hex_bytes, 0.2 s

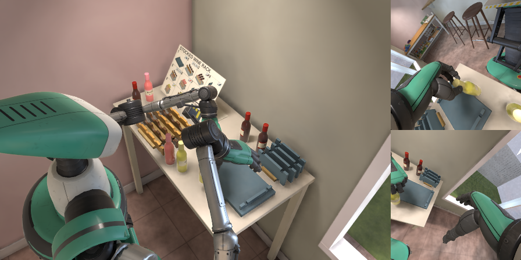R 102 656 515, 0 100 1, 91 0 42, 96, tips 15 -12 123, 21 106 124, 4 106 125, -13 107 122, -28 104 102. L 46 867 765, 0 100 1, -12 -1 99, 14, tips 19 -36 124, 24 -67 125, 4 -63 123, -10 -40 66, -21 -39 59. Base. Camera 1093, 0 70 71, 100 -1 0

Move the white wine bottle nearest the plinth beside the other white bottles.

8008008008008008000008008008008008008008008008008008008008008008008179EF76A7FE7F04A5FFD800800800800800800800800800800800800800800800800800800
